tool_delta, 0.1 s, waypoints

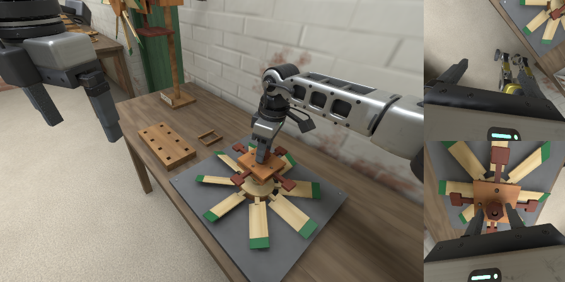R 146 364 394, 0 100 0, -55 0 -83, 48. L -197 161 237, 0 100 0, 94 0 -34, 110. Base. Camera 538, 0 63 77, 100 0 0

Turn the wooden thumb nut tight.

R500500500500500420500 L500500500 B501500500
